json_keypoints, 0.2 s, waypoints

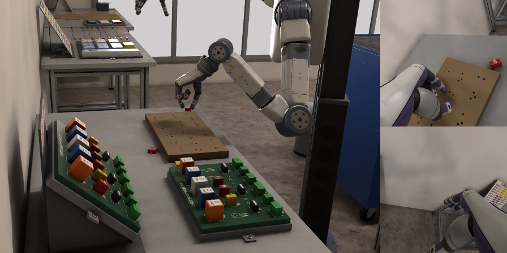R 614 -64 327, 0 0 -100, 100 0 0, 96, tips 15 -12 123, 21 106 124, 4 106 125, -13 107 122, -28 104 102. L 391 339 81, 1 0 -100, -99 10 -1, 8, tips 15 -30 125, 15 -63 126, 6 -43 74, -10 -41 66, -21 -39 60. Base. Camera 149 1815 554, 14 -93 -35, -99 -17 4
{"right": {"points": [613.8, -63.9, 447.1, 555.8, -63.9, 327.2, 671.8, -64.0, 327.1], "thumb": [14.9, -12.0, 123.1], "index": [21.1, 105.6, 124.2], "middle": [3.9, 106.3, 125.3], "ring": [-12.5, 106.7, 121.6], "little": [-28.1, 104.4, 102.2]}, "left": {"points": [390.3, 339.0, 200.6, 377.1, 340.9, 80.5, 404.9, 338.0, 80.7], "thumb": [15.2, -30.4, 124.6], "index": [15.3, -63.4, 125.7], "middle": [6.1, -43.4, 74.1], "ring": [-9.8, -40.6, 66.1], "little": [-21.2, -38.9, 59.7]}, "base": [0.0, 0.0, 0.000]}

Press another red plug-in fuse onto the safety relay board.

{"right": {"points": [613.8, -63.9, 447.1, 555.7, -63.9, 327.2, 671.7, -64.0, 327.1]}, "left": {"points": [413.5, 280.8, 200.1, 400.4, 282.9, 80.0, 428.1, 278.5, 80.2], "thumb": [15.3, -30.2, 124.6], "index": [15.3, -63.8, 125.6], "middle": [6.0, -43.5, 74.1], "ring": [-9.8, -40.8, 66.2], "little": [-20.9, -38.8, 59.7]}, "base": [0.0, 0.1, 0.000]}
